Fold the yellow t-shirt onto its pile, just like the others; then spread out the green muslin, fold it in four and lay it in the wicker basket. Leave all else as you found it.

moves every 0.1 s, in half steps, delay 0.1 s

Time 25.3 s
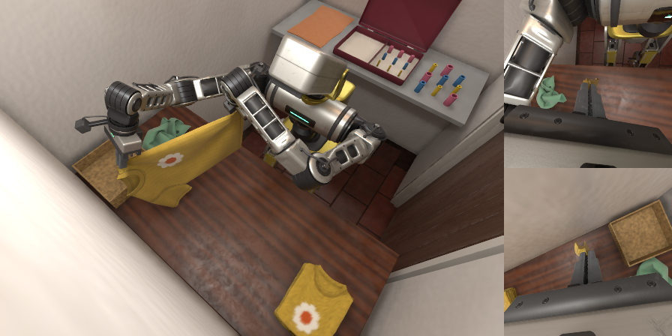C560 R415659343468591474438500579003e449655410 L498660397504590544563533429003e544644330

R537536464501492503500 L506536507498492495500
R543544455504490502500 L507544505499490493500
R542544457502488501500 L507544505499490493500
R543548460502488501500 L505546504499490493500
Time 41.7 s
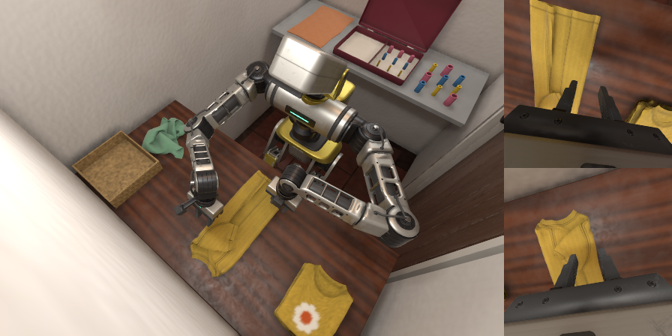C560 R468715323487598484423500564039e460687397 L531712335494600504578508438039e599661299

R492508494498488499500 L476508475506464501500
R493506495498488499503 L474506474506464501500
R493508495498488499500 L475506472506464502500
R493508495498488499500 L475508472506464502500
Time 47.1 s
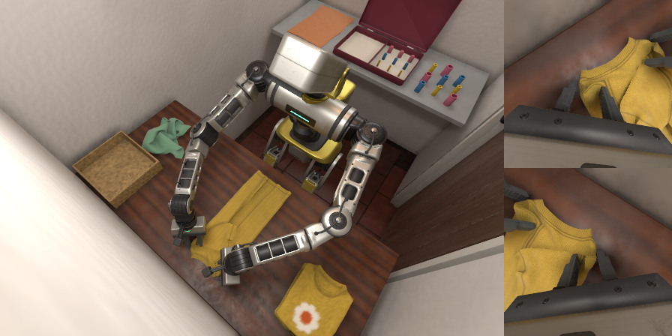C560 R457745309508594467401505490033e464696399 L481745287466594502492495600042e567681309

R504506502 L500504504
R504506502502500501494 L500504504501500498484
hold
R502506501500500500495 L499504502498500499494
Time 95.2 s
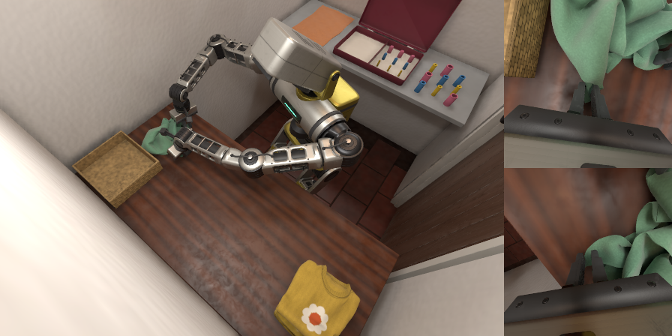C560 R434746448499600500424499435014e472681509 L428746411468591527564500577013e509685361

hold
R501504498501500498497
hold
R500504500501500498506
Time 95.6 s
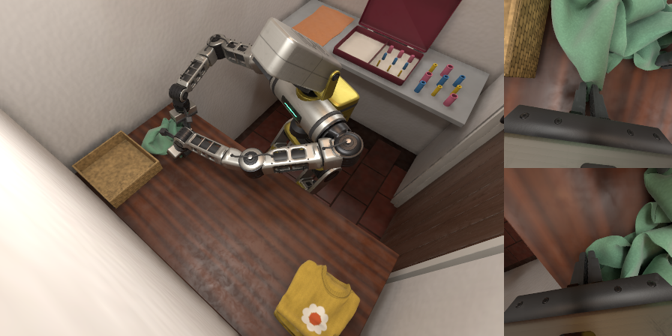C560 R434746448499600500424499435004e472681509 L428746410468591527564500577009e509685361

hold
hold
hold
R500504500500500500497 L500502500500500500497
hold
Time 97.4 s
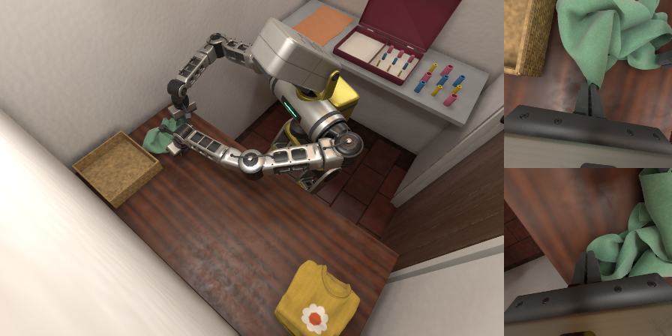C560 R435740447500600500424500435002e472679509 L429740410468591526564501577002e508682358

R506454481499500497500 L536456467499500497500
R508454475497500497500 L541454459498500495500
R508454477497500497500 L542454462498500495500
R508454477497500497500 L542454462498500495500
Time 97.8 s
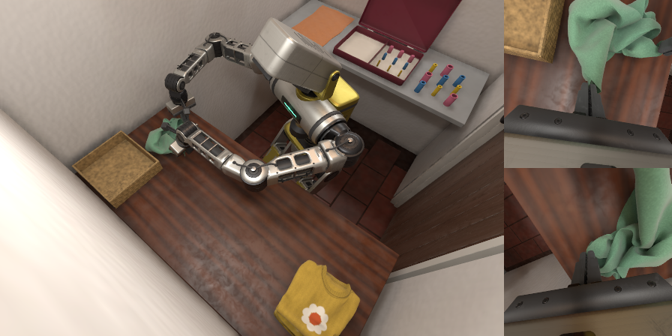C560 R436729443501600499424500435002e470678507 L436729403469592525564500577002e509677346

R508454477 L543454460498500495500
R508456477497500497500 L543454460496500494500
R508456477 L541454461
R508454477497500497500 L541454461497502497500
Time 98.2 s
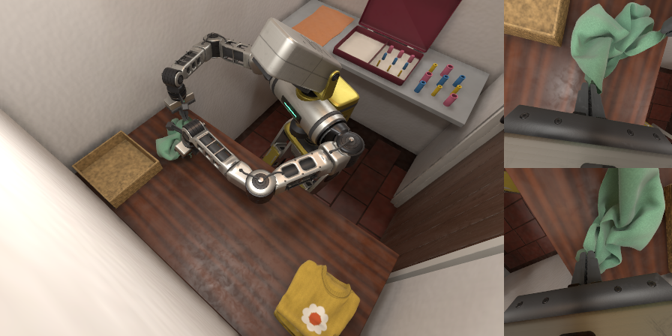C560 R438719439504600497424501435002e468676504 L446719394472593523564500577002e513672333

R508456475 L543456460498502495500
R512462472497500497500 L543462460496502494500
R513470471 L543470460495504496500
R515474470497500497500 L543472460495504496500
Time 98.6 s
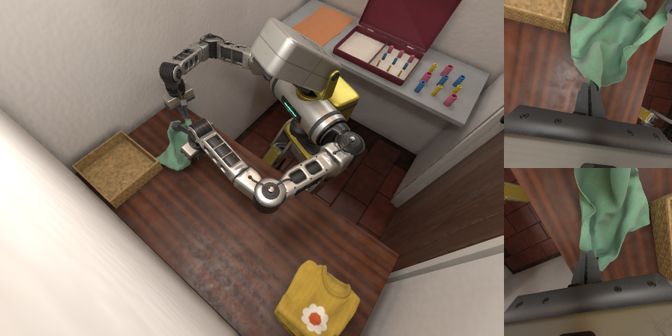C560 R440710433506600495424501435002e465675500 L455710386474594521565500576002e518667324

R516472468 L545474461495504496500
R516472468497500497500e486484477 L545474461495504496500
R516474468e487478479 L545472461495504496500
R515474470497500497500e489478480 L543472460495506496500
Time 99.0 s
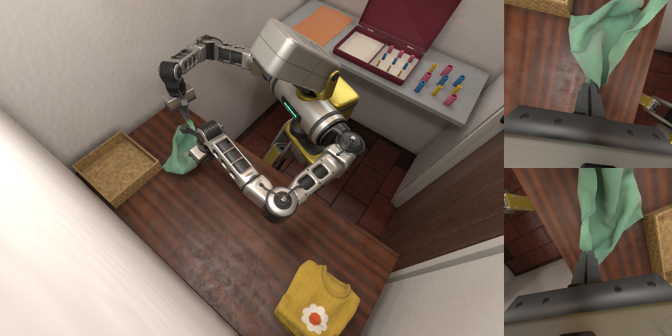C560 R443704426508599493424502435002e462673495 L464704377477596519567502574002e525663315

R515472470497500497500e489484476 L543472460495506496500
R515472470497500497500e489480476 L545474461495504496500
R516476472e491476481 L542476463495504496500
R510484482499500497500e494482489 L525484478
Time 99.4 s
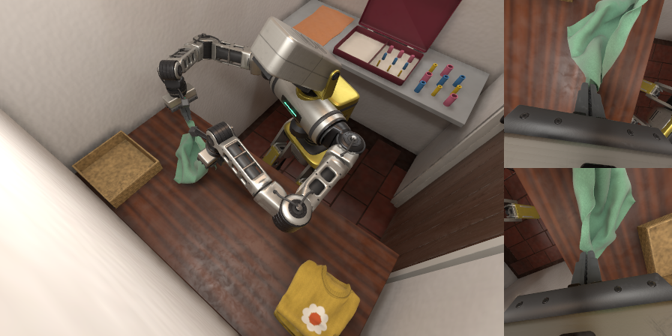C560 R446699420510599492424502435002e459669490 L473699369480597516569502572002e532660308

L508494492
hold
hold
hold
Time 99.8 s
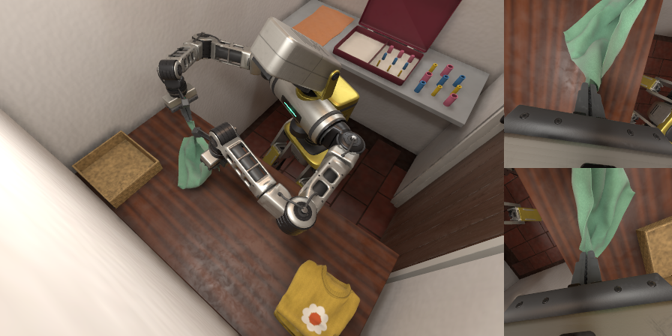C560 R447697418511599491424503435002e459667489 L476697366481597515570502571002e534659306

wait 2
R501498498 L503498499
R505482493500502500500 L512482488500502500500
R507466488499504497500e498476490 L522466474500504500500
R510458487499506497500e499466493 L526458470500506500500
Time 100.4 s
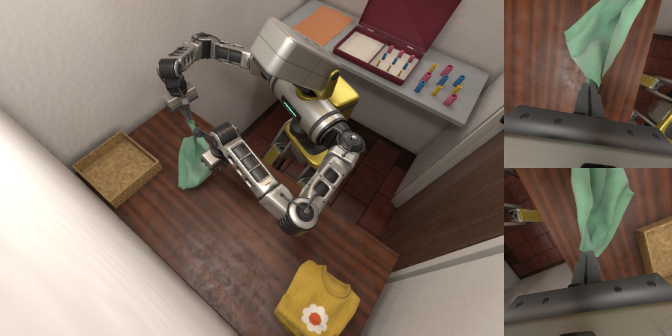C560 R448694417511599491423503436002e458666488 L478694365481597516571502571002e535658305

R510458487497506497500e497470486 L526458470498504499500
R510460487497504497500e498472488 L526458470498504499500
R508460486498504495500e500466489 L526460470497506501500
R509458484500504496500e499470487 L526460470
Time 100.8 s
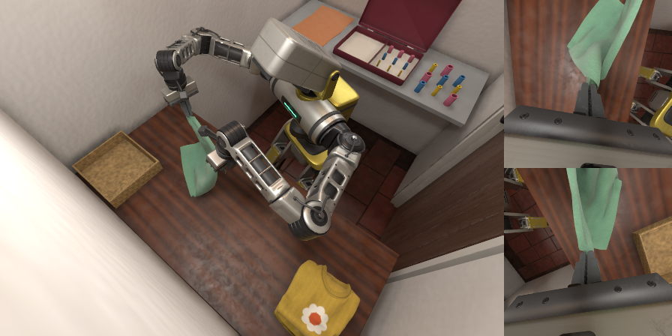C560 R450687415513599489421503438002e458659486 L483686359482597515573503568002e542655302

R511458485499504497500e500470485 L526458470500504500500
R510458487499504497500e504466491 L524458469500506500500
R507458488497506497500e503468488 L523458471
R507454488497506497500e503474488 L520454474497504501500
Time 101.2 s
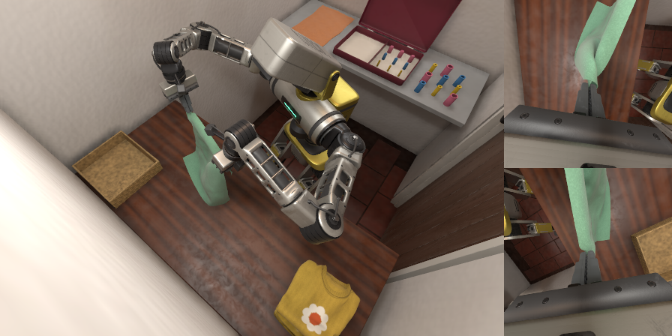C560 R452676411516598487419505441002e458652483 L489676351481597516576504565002e548652299

R508452491496504498500e506470492 L515452480497506503500
R508450491494504498500e508466492 L512450483496506505500
R506448492494504498500e508468492 L512448483498506506500e517472501
R506448492494504498500e507472490 L512448483498506504500e523466501
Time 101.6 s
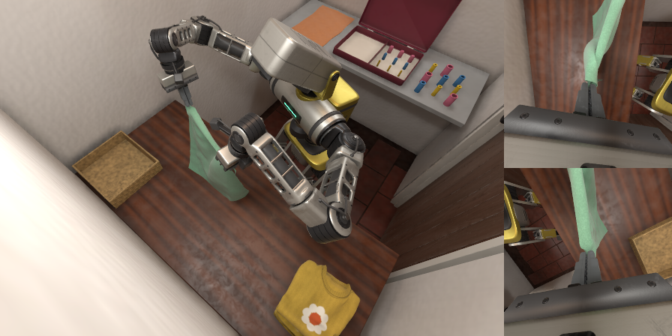C560 R454666409517597483417505444002e459646481 L492666347479597514578508562002e551648298

R507448490496504498500e509468489 L512448481497504503500e521468502
R507448490496504498500e511464489 L512448481496504505500e520468504
R506452492496504498500e510468491 L512452483498506506500e523468503
R503470497 L507470488e516478503
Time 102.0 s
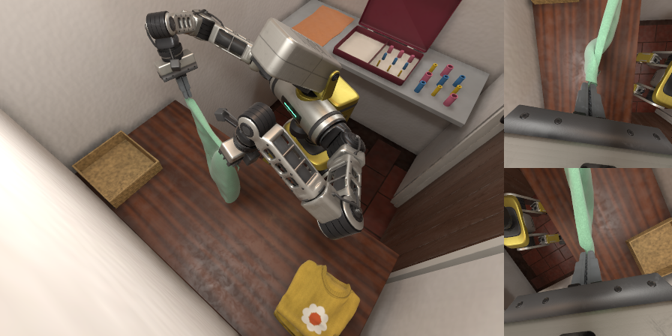C560 R455654406518596479416504446002e461639478 L495654343476596514580511559002e556641299

hold
R497502501500500500500
hold
hold
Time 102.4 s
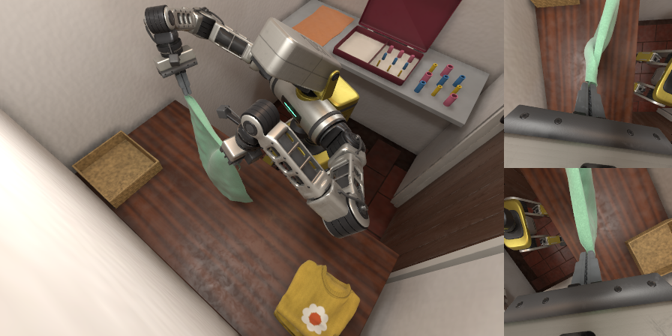C560 R456652406518596478416504446002e462636478 L495652342475596514580512558002e558638299

hold
hold
hold
hold
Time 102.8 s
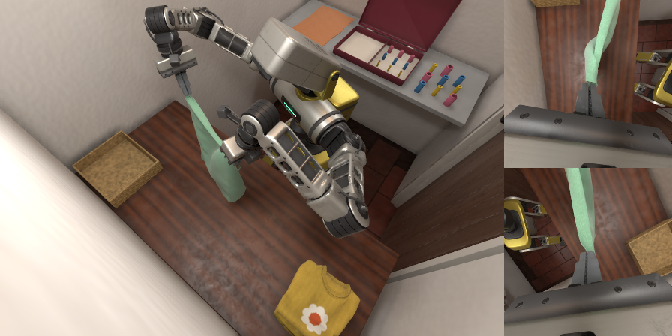C560 R456652406518596478416504446002e462636478 L495652342475596514580512558002e558638299

hold
hold
hold
hold
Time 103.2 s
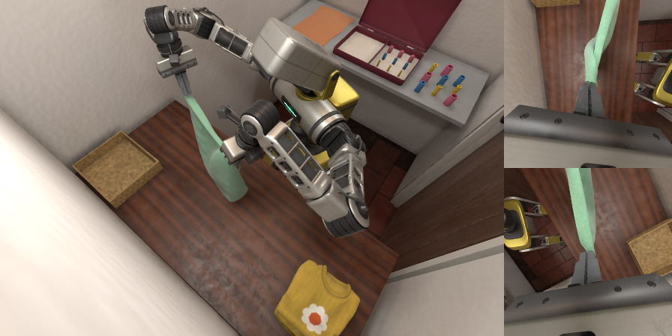C560 R456652406518596478416504446002e462636478 L495652342476596514580512558002e558638299

hold
hold
hold
hold
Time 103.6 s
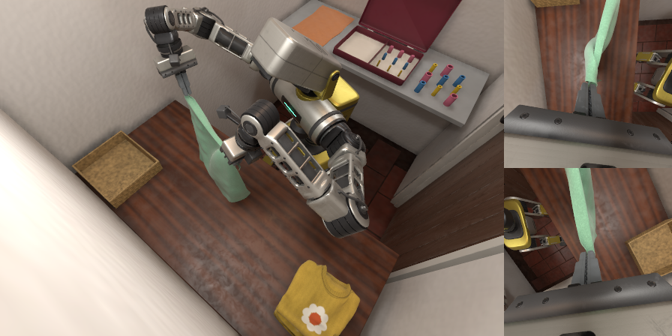C560 R456652406518596478416504446002e462636478 L495652342476596514580512558002e558638299

hold
hold
hold
hold
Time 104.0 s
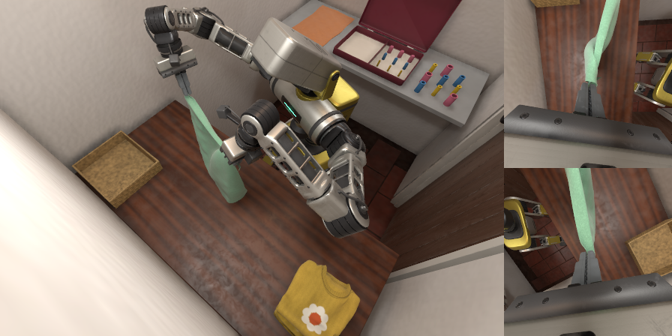C560 R456652406518596478416504446002e462636478 L495652342476596514580512558002e558638299

hold
hold
hold
hold
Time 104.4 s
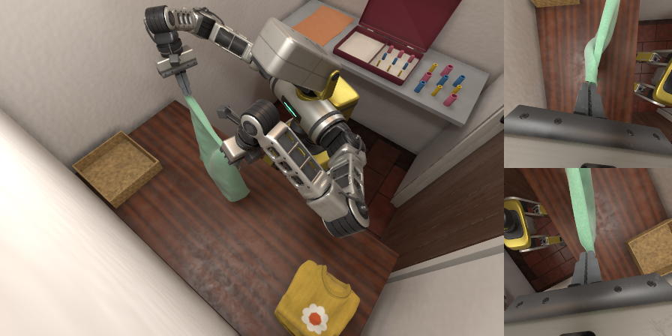C560 R456652406518596478416504446002e462636478 L495652342476596514580512558002e558638299

hold
hold
hold
hold
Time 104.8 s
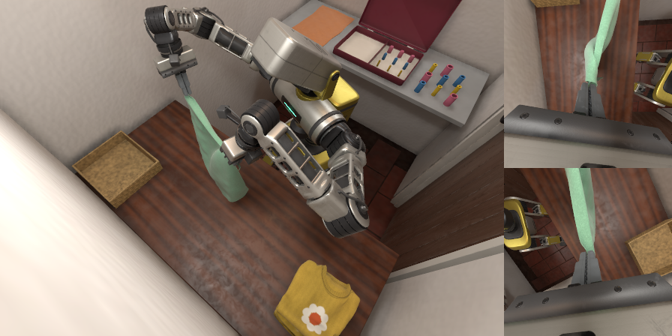C560 R456652406518596478416504446002e462636478 L495652342476596514580512558002e558638299

hold
hold
hold
hold
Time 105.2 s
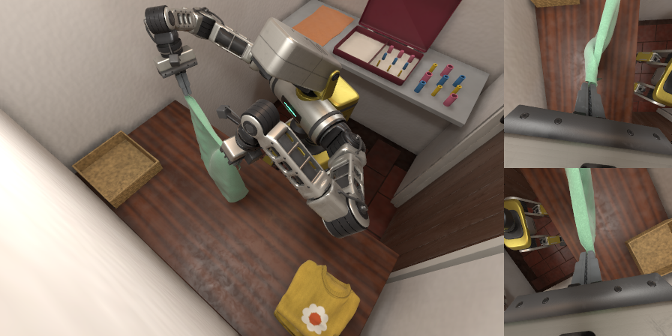C560 R456652406518596478416504446002e462636478 L495652342476596514580512558002e558638299

hold
L500500500507468494500
L500500500515436491500
L500500500517424490500
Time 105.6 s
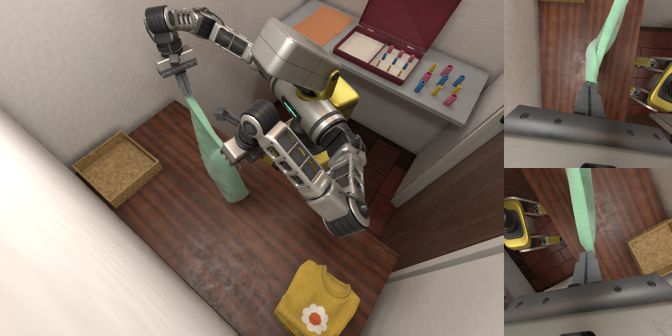C560 R456652406518596478416504446002e462636478 L495652342476596514570507571002e558638299

L503498499520424489500
L501500498520424489500
L501500498518424488500
L501500498518424488500e514484504
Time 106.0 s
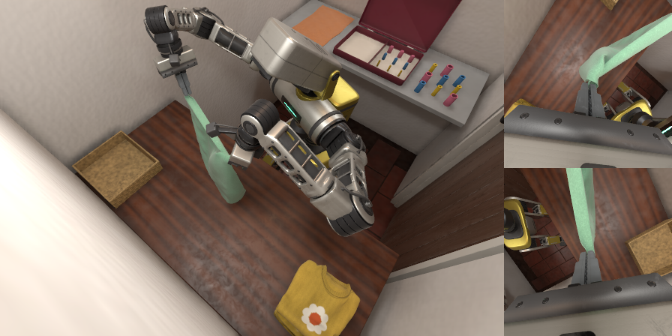C560 R456652406518596478416504446002e462636478 L495652342476596514528493596002e560636299

L500498500519424491500
L501498498519424491500
L501500498518422488500
R499500502 L501500498518422488500
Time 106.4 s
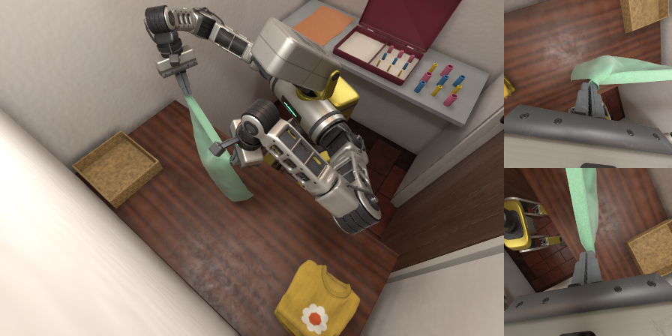C560 R456652406518596478416504446002e462636478 L495652343475596514465478591002e562633300

L501498498518424488500
L502500496518424488500
L502500494518422488500
L502500494518422488500e517484505
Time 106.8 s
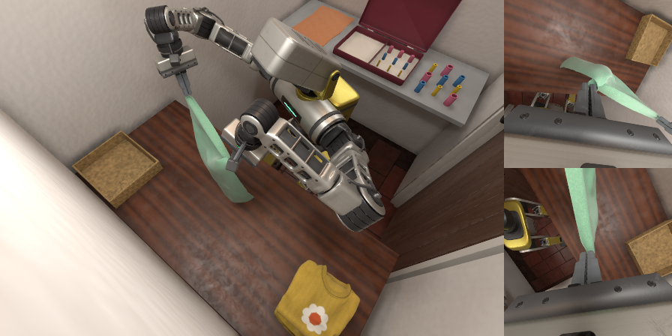C560 R456652406518596478416504446002e462637478 L495652343476596514425472560002e563631301

L502500496518422488500
L502498496518422488500
L502500496518424488500
L502500496518424488500
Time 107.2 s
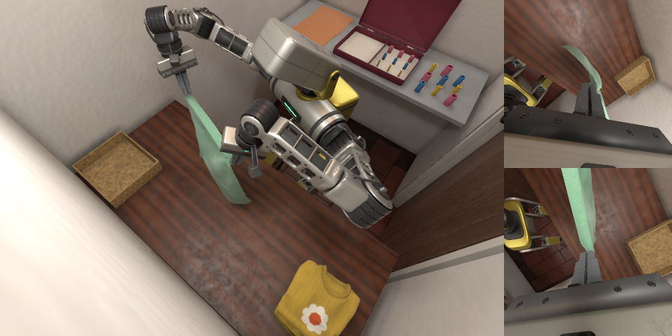C560 R456652406518596478416504446002e462637478 L495652343476596514403476498002e566628302

L502500496517428490500
L501500498509454493500
hold
hold
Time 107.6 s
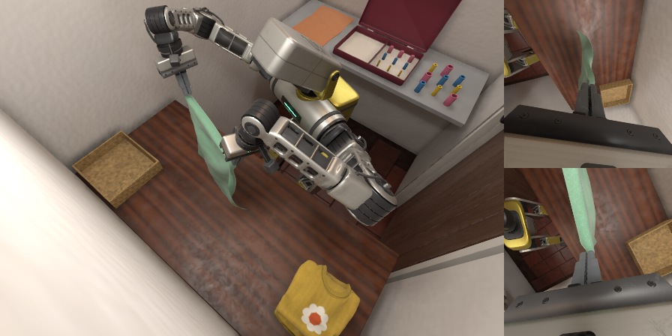C560 R456652406518596478416504446002e462637478 L495652343475596514411483457002e567626303

hold
hold
hold
hold
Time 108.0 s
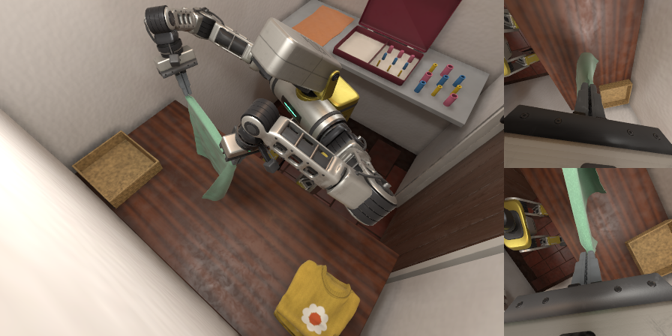C560 R456652406518596478416504446002e462637478 L495652343475596514411483457002e567626303

hold
hold
hold
hold
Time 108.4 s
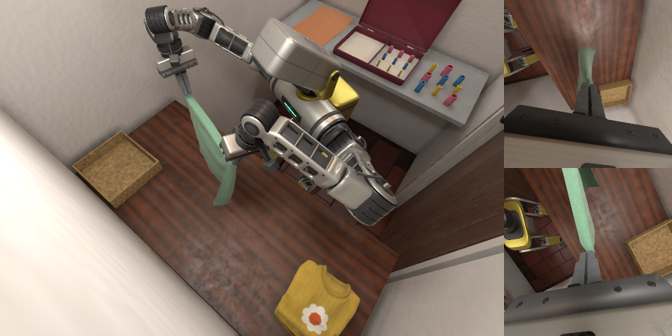C560 R456652406518596478416504446002e462637478 L495652343475596514411483457002e567626303

hold
hold
hold
hold
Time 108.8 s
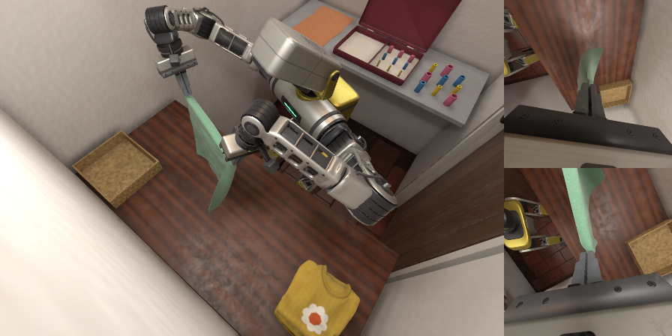C560 R456652406518596478416504446002e462637478 L495652343475596514411483457002e567626303

hold
hold
hold
hold
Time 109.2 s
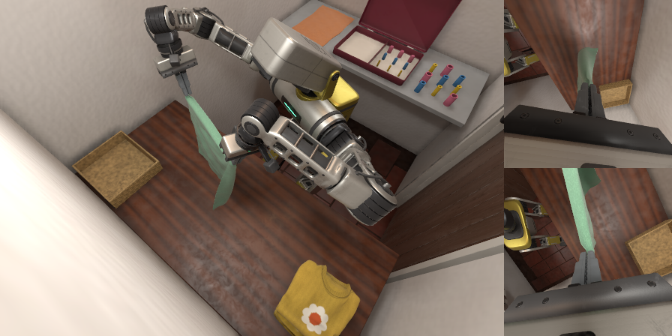C560 R456652406518596478416504446002e462637478 L495652343475596514411483457002e567626303

hold
hold
hold
hold
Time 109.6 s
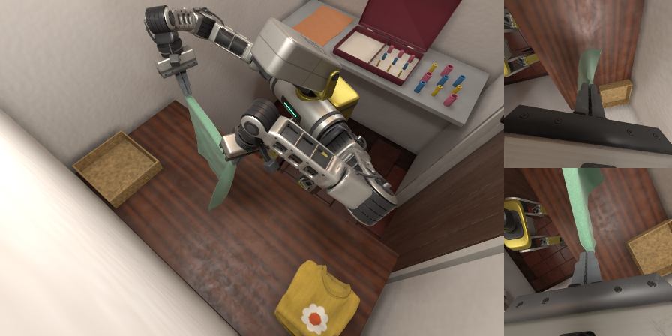C560 R456652406518596478416504446002e462637478 L495652343475596514411483457002e567626303

hold
hold
hold
hold
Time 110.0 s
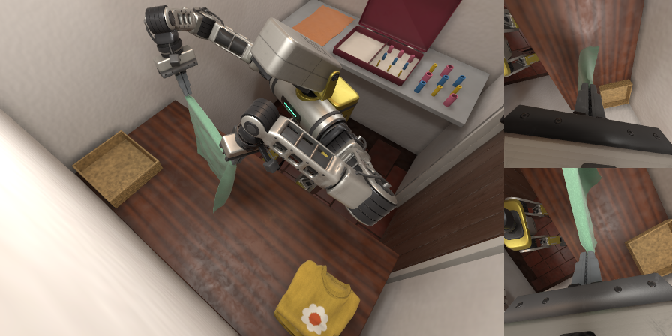C560 R456652406518596478416504446002e462637478 L495652343475596514411483457002e567626303

hold
hold
hold
hold
